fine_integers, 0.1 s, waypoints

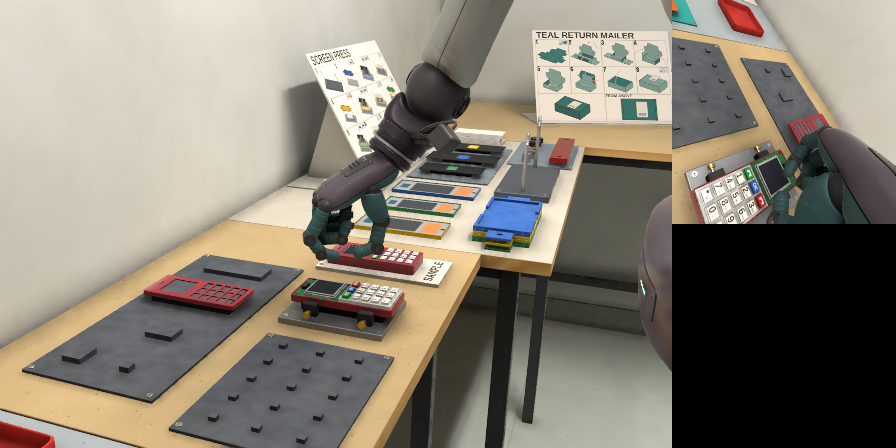R 486 -84 61, 1 1 -100, 82 57 1, 7, tips 18 31 106, 18 63 108, 7 44 74, -10 40 66, -21 38 59. Base. Camera 195 695 385, 35 -88 -31, -93 -37 1
48622,-8376,6051,14556,27792,127,747,1791,3092,10601,1793,6297,10801,668,4381,7440,-1014,4003,6582,-2138,3848,5921,0,0,0

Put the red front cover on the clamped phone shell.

48980,-8533,5945,10962,29455,9,865,1784,3091,10601,1772,6243,10791,667,4387,7455,-1021,3998,6551,-2066,3867,5868,8,-36,-1
